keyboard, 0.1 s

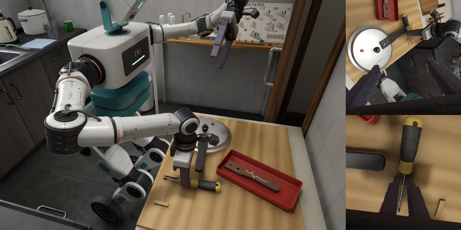R 25 654 508, 0 100 0, -26 0 -97, 16. L 163 359 838, -35 72 -60, -36 -70 -62, 100. Base. Camera 686, -2 59 81, 100 3 0

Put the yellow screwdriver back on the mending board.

R> r12 w1
